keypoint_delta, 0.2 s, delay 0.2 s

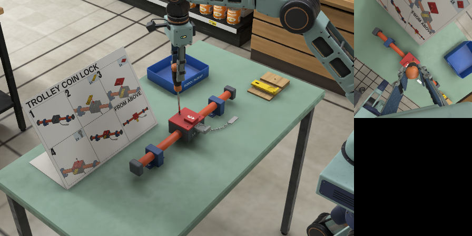R -2 911 1363, 0 100 0, -33 0 94, 31. Base. Camera 2025, 0 63 78, 100 1 0

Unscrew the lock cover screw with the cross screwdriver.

R503504499524500535478500464
